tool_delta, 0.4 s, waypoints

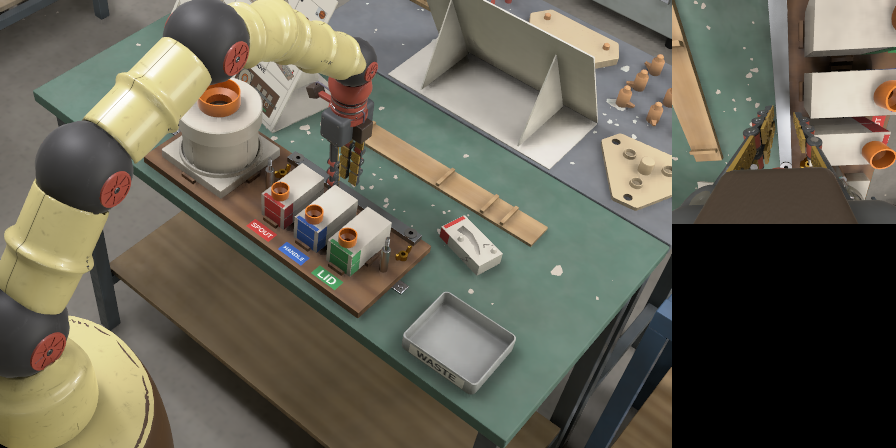R 88 1278 1247, 0 100 0, -66 0 -75, 31. Camera 1316, 5 75 66, 100 -6 0

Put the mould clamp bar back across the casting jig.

R500499514500500500500
